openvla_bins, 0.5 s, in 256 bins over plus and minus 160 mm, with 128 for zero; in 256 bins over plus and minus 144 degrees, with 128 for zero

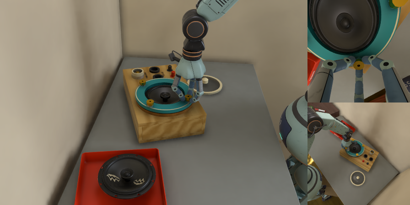R 117 -20 993, -1 82 58, 99 -9 13, 19, tips 0 -17 146, 15 8 146, -15 10 146. Base. Camera 688, 1 -82 -58

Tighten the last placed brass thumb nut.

127 128 128 128 100 108 51 128 118 131 141 131 133 116 134 132 128 128 128
